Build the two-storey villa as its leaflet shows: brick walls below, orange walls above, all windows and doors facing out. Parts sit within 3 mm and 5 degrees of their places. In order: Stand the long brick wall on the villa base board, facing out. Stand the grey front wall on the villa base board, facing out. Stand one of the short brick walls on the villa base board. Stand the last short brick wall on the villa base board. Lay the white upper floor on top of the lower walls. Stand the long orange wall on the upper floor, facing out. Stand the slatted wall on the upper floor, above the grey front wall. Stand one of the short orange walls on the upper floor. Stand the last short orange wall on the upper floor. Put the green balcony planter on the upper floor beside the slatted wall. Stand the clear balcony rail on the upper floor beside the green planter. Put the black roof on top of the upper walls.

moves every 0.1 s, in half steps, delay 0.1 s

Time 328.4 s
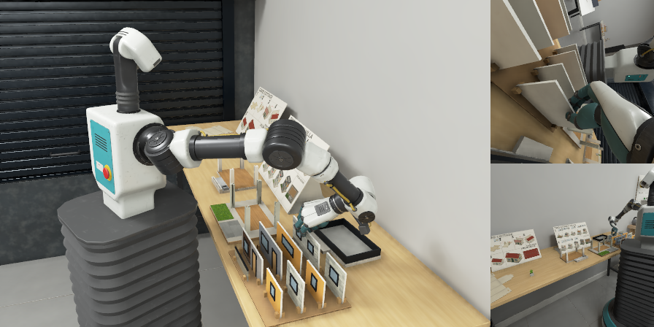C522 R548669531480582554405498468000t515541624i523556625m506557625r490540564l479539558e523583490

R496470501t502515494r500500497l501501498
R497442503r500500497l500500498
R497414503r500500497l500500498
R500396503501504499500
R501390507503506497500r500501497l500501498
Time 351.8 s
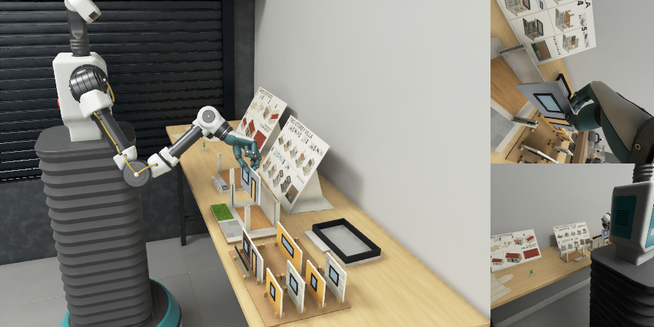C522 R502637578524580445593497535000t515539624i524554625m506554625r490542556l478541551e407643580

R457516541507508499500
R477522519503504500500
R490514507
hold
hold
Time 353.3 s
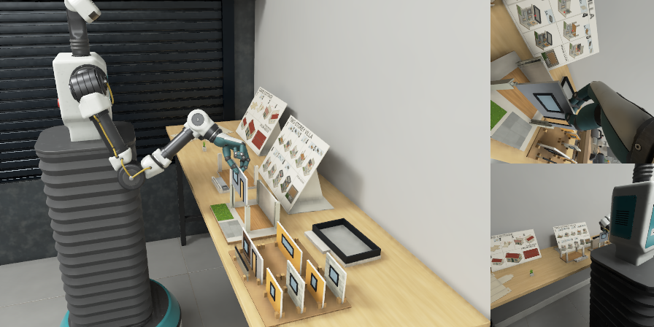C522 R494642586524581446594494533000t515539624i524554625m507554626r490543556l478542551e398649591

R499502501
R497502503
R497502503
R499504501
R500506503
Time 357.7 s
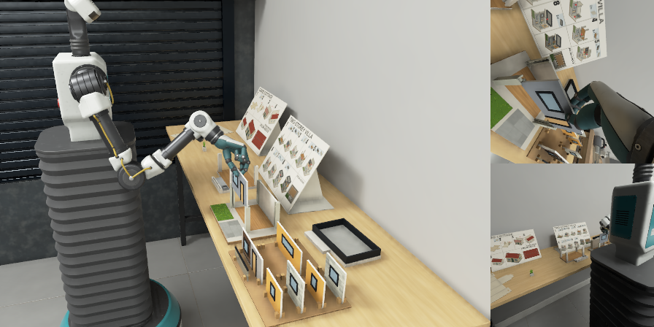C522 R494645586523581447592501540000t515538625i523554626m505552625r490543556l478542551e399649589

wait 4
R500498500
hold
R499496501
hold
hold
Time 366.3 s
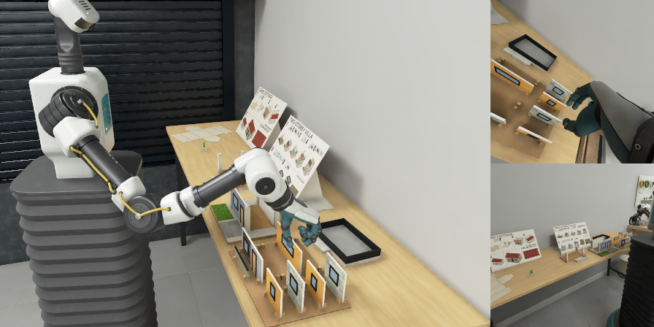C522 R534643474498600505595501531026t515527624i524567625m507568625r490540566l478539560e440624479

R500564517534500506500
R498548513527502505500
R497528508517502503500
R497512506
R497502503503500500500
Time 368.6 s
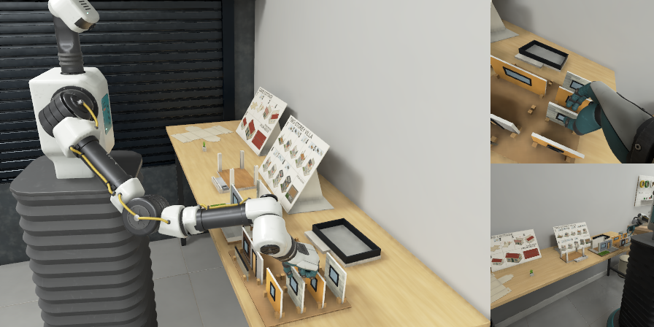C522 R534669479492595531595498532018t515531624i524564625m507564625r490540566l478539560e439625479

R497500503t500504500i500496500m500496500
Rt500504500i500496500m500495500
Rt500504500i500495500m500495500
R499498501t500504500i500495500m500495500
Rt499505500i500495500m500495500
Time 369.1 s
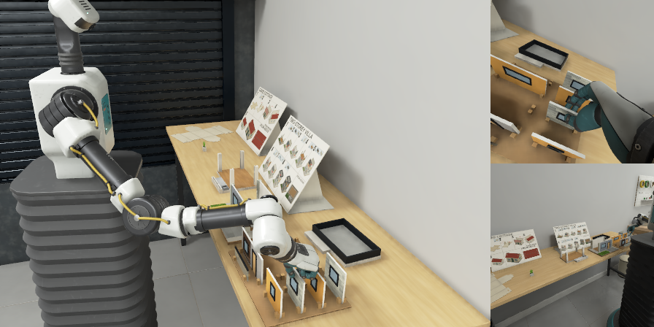C522 R534669479492595530595498532005t516537625i524557625m507557625r490540566l478539560e439625479

R497498503t499503500i499495500m500495500
Rt500503499i499499500m500499500
Rt501510496i499497498m499497498r500500498l501501499
Rt502516494i498495497m499495497r500500497l501500497
Rt502516494i498493497m499493496r500500497l501500497
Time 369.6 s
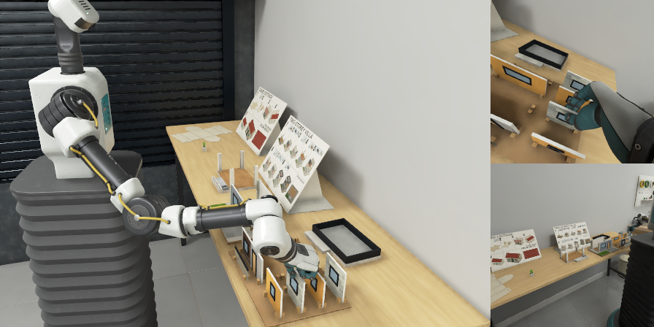C522 R534669479492595530595497532001t515539624i524555625m506555625r490540565l479539559e439625479

R497488500i498492497r500500497l501500497
R497470500r500500497
R501444499499504501500r500500497l500500498
R509420495496512504500
R514412489493522507500t501515494r500501497l500500498
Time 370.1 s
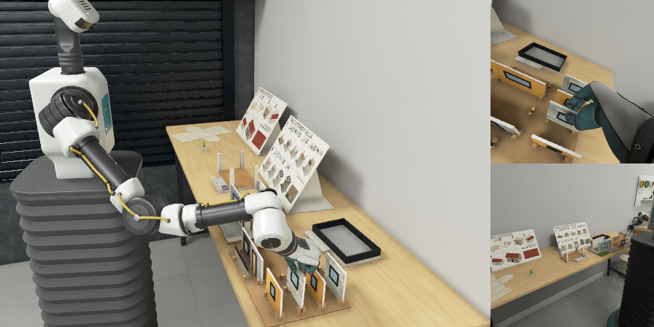C522 R535663478492595530595498530000t515539624i523555625m506554625r490540560l479539555e439625478

R519416485491530508500
R520424483491534508500r500501497l500501498
R520426481491536505500
R517428481493536504500
R513428482494536503500r499501499l500501499
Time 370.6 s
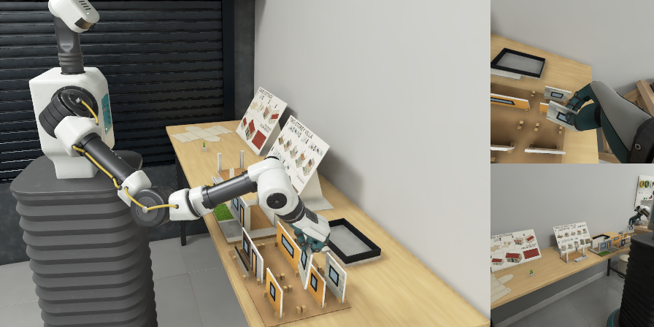C522 R540644473494597525600506503000t515539624i523555625m506554625r490541557l478540552e445620480

R510426482494536500500
R507426482496536498500
R507428482497538497500
R506428483497538497500
R503428483499536496500
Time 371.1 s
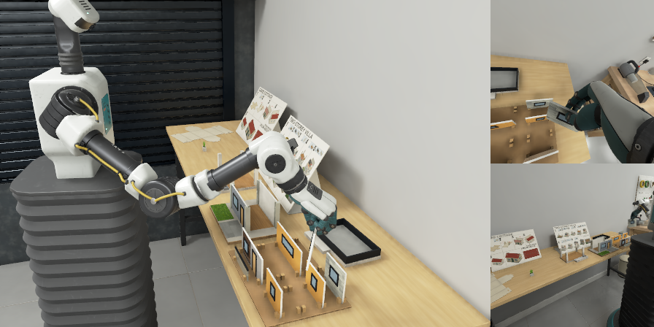C522 R543626468502597523595505470000t515539624i523555625m506554625r490542556l478541551e449615483

R500428483499536493500
R498430483499536493500
R496430484500536492500
R493430484500536492500
R490430484502536490500
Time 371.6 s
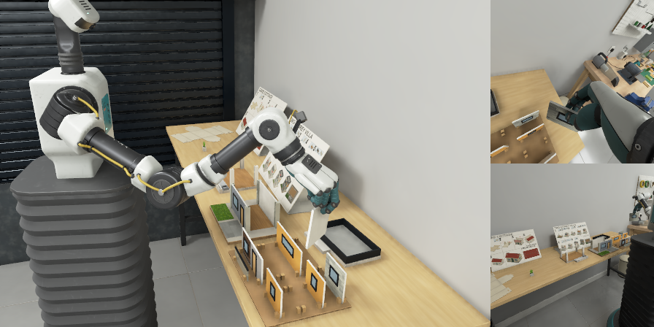C522 R544609463515597520581500442000t515539624i523555625m506554625r490542556l478541551e454610486

R489430486502536490500
R489432486502534487500
R489442488503528489500
R489456491503522492500
R490472496502514496500
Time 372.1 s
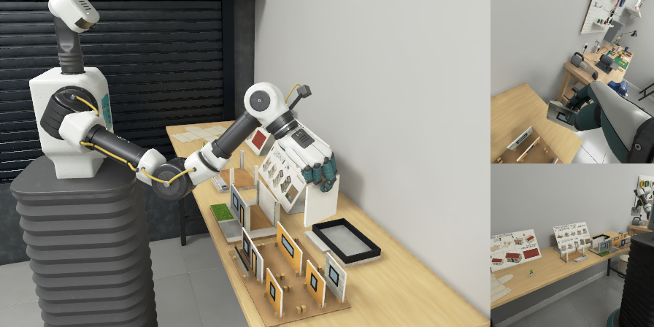C522 R543594459529594516561495421000t515539624i523555625m506554625r490542556l478541551e457605488

hold
hold
hold
hold
B498504504
Rt500514495m500493496r500501499l500501499 B493511511
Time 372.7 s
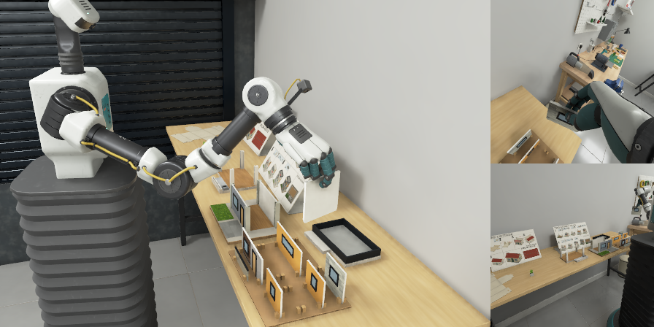C522 R542592458531594515558494419000t515539624i523555625m506554625r490542556l478541551e457604488

R497494506 B488520519
B482528527
B478535534
B474541539
B471545543
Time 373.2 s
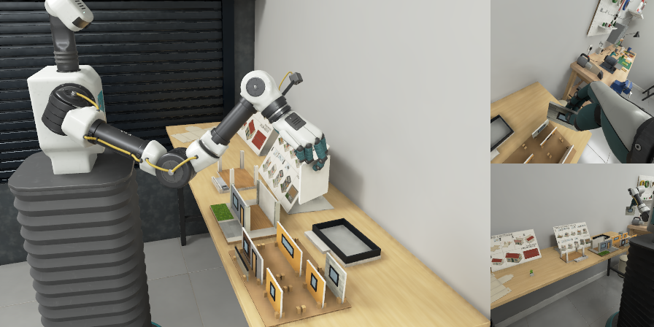C522 R541592485529594518565494424000t515539624i523554625m506554625r490543555l478542550e454604505

B468548547
B468549549
B467550550
B467550549
B469547547
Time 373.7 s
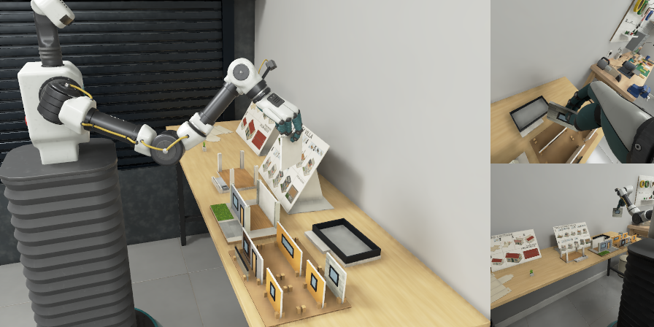C522 R531592536526594523577494436000t515539624i523554625m506554625r490543555l478542550e443604540

B472543543
B475538538
B480533532
B485526525
B489518517
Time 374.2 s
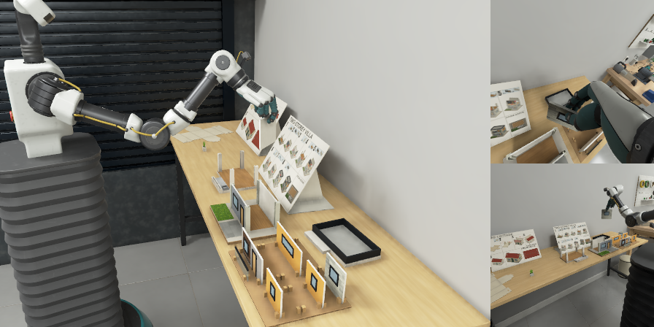C522 R516591576523594526585494448000t515539624i523554625m506554625r490543555l478542550e428603569

B494509509
hold
hold
hold
hold
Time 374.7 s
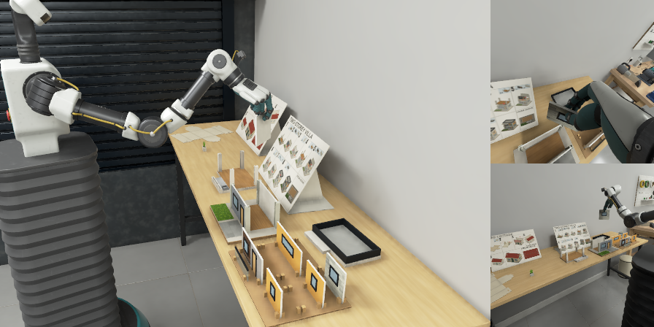C522 R514592582522594527586494450000t515539624i523554625m506554625r490543555l478542550e424603575

hold
hold
hold
hold
hold
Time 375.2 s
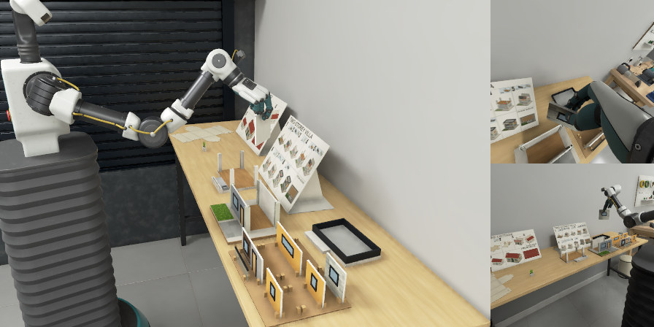C522 R514592583522594527586494450000t515539624i523554625m506554625r490543555l478542550e424604576

hold
R496506507501504501500
R494518514503512503500
R492538527504520507500
R491550534504526507500
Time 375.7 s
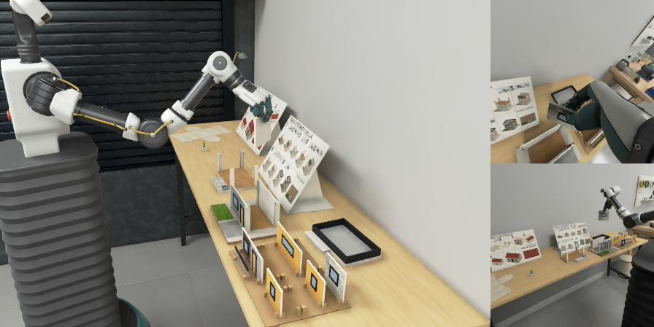C522 R514595584522594527583496445000t515539624i523554625m506554625r490543555l478542550e424604577

R489560541503530509500
R486564541503534509500
R482562542503534506500
R476562545501534504500
R473562547500534503500
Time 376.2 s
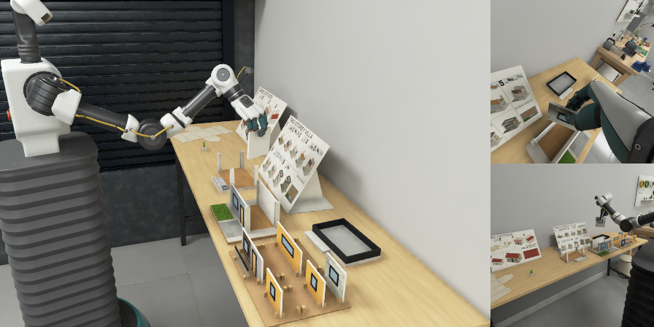C522 R511611594523594524566503425000t515539624i523554625m506554625r490543555l478542550e419609587

R471562550496534501500
R468564553494534500500t502514495
R463568554494534497500
R463570552493530493500
R464574546493524493500
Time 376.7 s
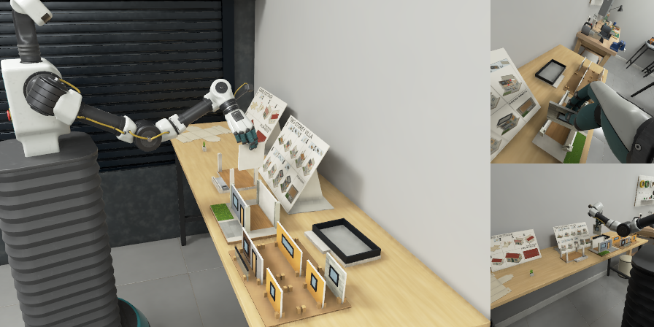C522 R504628606528595513540500408000t515539624i523554625m506554625r490543555l478542550e411615599

R471560533494516494500
R481540521497510497500
R490518510
hold
hold
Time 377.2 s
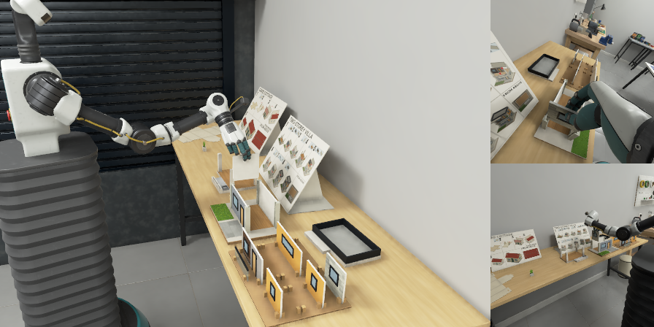C522 R500640612533594506530496405000t515539624i523554625m506554625r490543555l478542550e405619605

hold
R499498501
R497502503
R496506501499498499500
R496508501
R496506501
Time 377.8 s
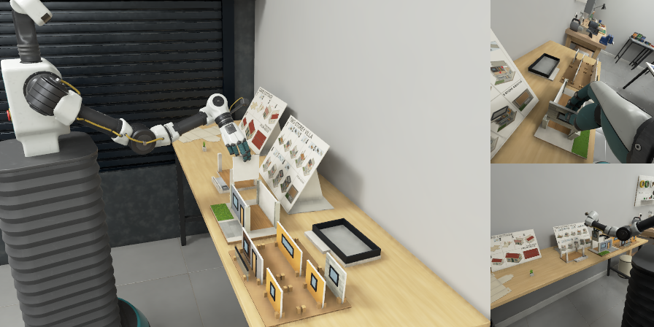C522 R500641612533594506531496405000t515539624i523554625m506554625r490543555l478542550e404620604

R497502500
R497502500
R497502500
R496502501
R496502501
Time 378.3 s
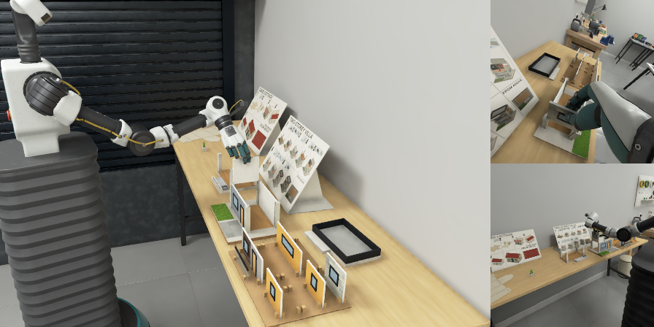C522 R500643612533594506531495405000t515539624i523554625m506554625r490543555l478542550e404621604

R499504501
R499504501
hold
hold
hold
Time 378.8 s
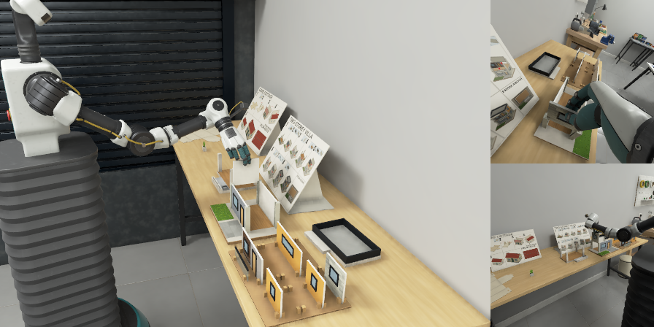C522 R500645612533594506531495405000t515539624i523554625m506554625r490543555l478542550e404621604

hold
R497522500
R497548500
R497564500
R497560500
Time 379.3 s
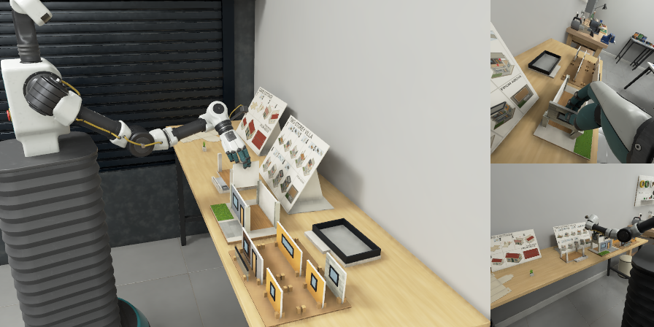C522 R500650612533594506531495405000t515539624i523554625m506554625r490543555l478542550e403622604

R496556501
R496552501
R496540501
R497530500
R497520500
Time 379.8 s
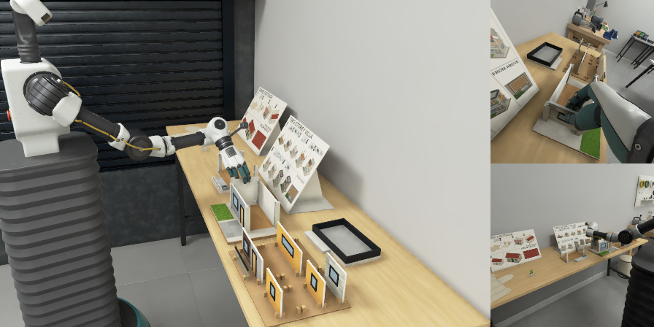C522 R500664612533594506531495405000t515539624i523554625m506554625r490543555l478542550e401624602

R497512500
R497504500
hold
hold
hold
Rt500511496i500495498m499495498
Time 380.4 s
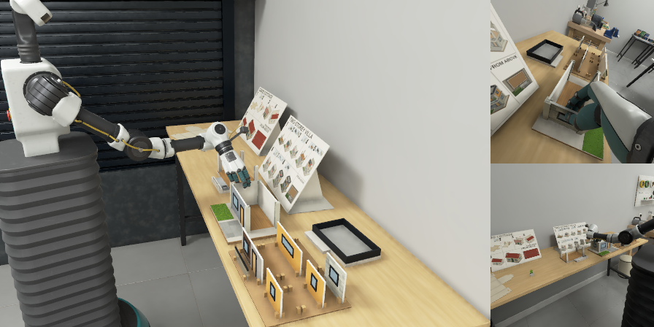C522 R500668612533594506531495405000t515539624i524555625m506554625r490543555l478542550e401625602

Rt500504499i500498499m500498499
Rt500499500i500501500m500501500
Rt500497500i500503500m500503500
Rt500495500i500505500m500505500
R499492501t500488500i499512500m500512500r500498504l501498503
R499478501t500490500i500509500m500510500r500499504l500499503
R499460499t500494500r500498507l501498506
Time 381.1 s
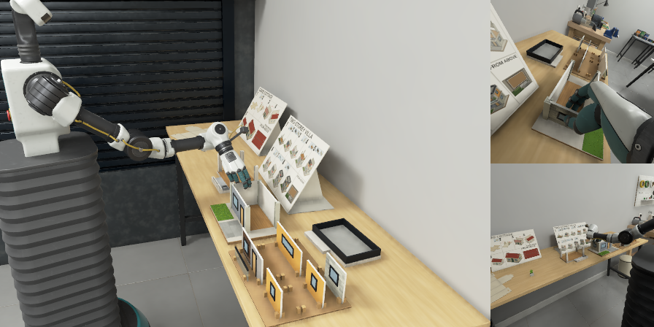C522 R500667612533594506531495405019t515530624i523564625m506564625r490541558l478541552e401625602

R502440487499496501500r500499504l500499503
R506426469494490506500r500500502l501498503
R517434442488482508500r500500502l501499503
R523452423486476511500
R525464410483474511500r500500502
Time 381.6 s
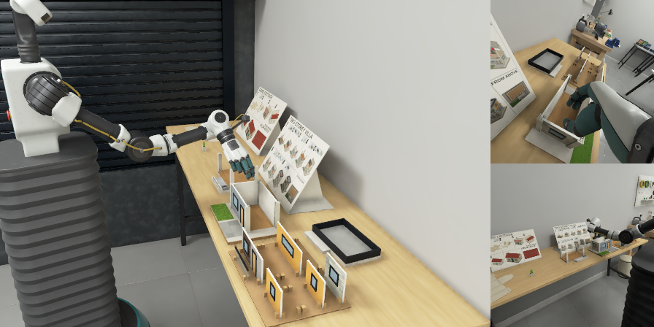C522 R502654604529596504540492409026t515526624i524567625m506568625r490540563l479538558e403625599

R522462413481472509500r500500502
R516460418481472509500
R513456421480472508500
R510454427479474509500
R509454428477474508500l500500501
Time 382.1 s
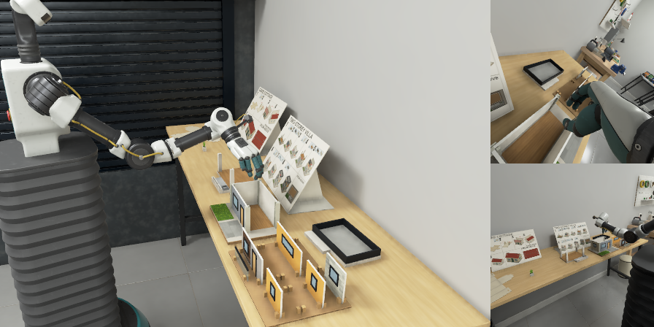C522 R507645582520598494561483423026t515526624i524567625m506568625r490540566l479539559e408627585

R507454432479474507500
R503454434477474505500
R501450438476474507500
R500452442476476507500
R500460456483482505500
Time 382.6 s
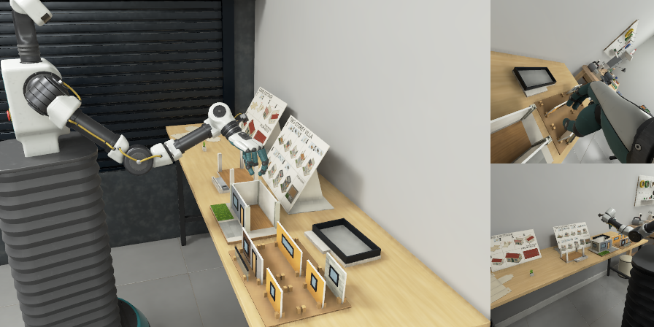C522 R509633564517596479578474443026t515526624i524567625m506568625r490540566l479539560e410627573

R498472472489488503500
R496484487493494501500
hold
hold
R497496503
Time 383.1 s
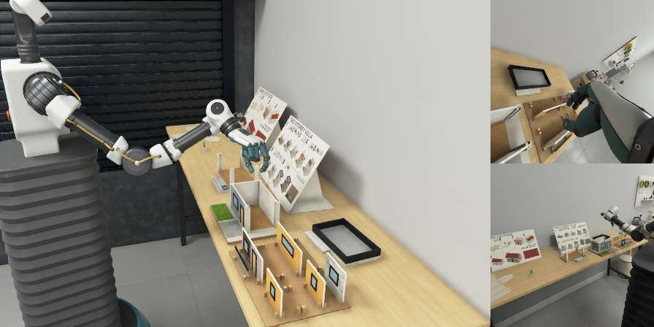C522 R509629559516595473583472452026t515526624i524567625m506568625r490540566l479539560e411626568

hold
B500498501
B500494503
B499486505
B499478508
B499471511
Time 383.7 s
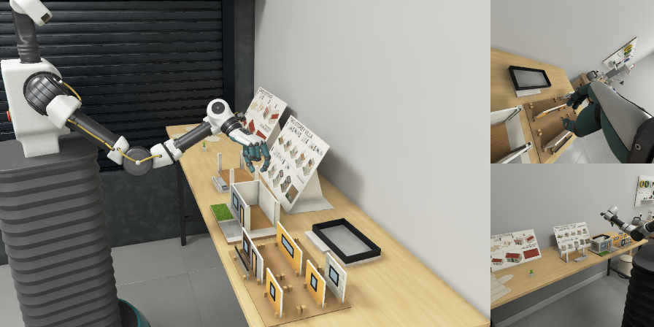C522 R510629559517595473583472452026t515526624i524567625m506568625r490540566l479539560e412626566

R500498494 B499465514
B499460517
B499455519
B499452519
B499448520
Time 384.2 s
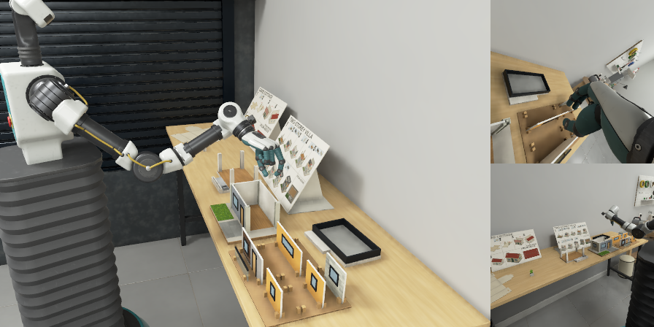C522 R522629552518595474585472456026t515526624i524567625m506568625r490540566l479539560e423626555

B499448521
B499448521
B499448521
B499450520
B499454519
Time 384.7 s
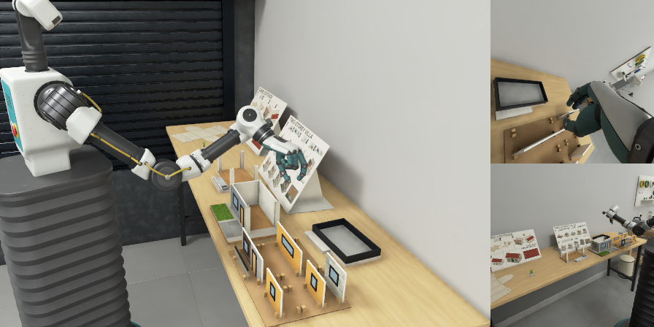C522 R538629543520595475588472463026t515526624i524567625m506568625r490540566l479539560e440626539

B499458517
B499463515
B499469512
B499476509
B500484506
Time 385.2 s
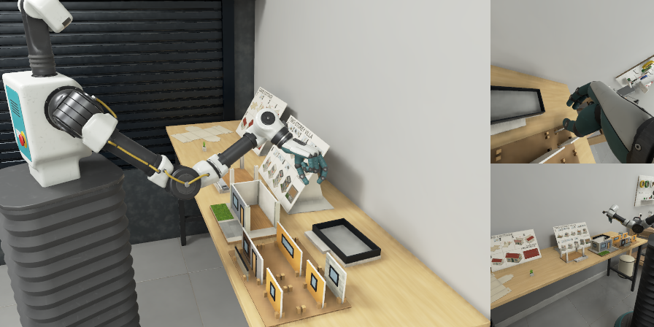C522 R552629538521595477591472468026t515526624i524567625m506568625r490540566l479539560e453626528

B500491504
hold
hold
hold
hold
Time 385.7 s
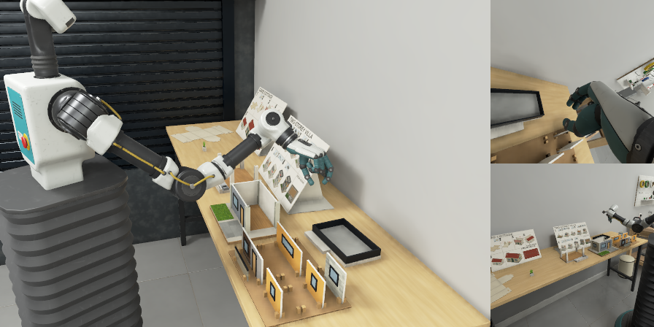C522 R554629537522595477591472469026t515526624i524567625m506568625r490540566l479539560e456626526

hold
hold
hold
hold
hold
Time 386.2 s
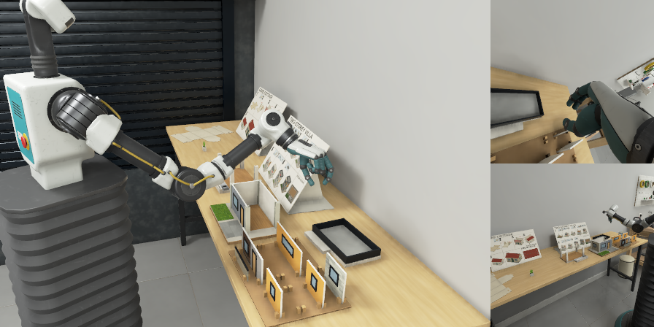C522 R555629537521595477591472469026t515526624i524567625m506568625r490540566l479539560e456626526

R499506490496496501500
R505520476491490505500
R512540455486484508500
R515552441481478512500
R517558431480474514500
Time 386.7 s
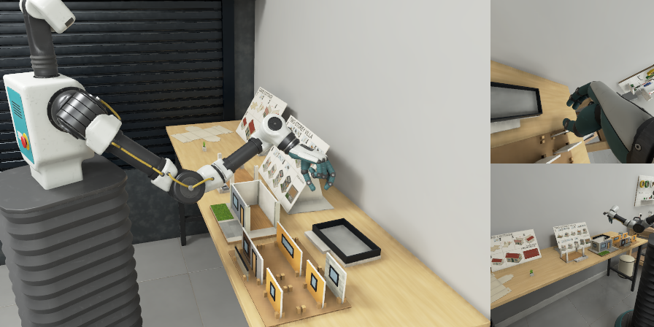C522 R556633532520594473593473476026t515526624i524567625m506568625r490540566l479539560e456627521

R514554428477472514500
R512554422477472514500
R509550422479472512500
R507546418479472512500
R506542417477472511500
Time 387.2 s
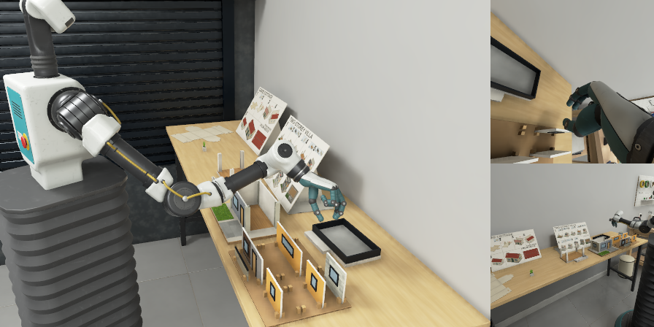C522 R560648513516590459599483503026t515526624i524567625m506568625r490540566l479539560e455629505

R505536412477472511500
R505530415479472509500
R502520432484478507500
R500512453489486505500
R498502477494492503500
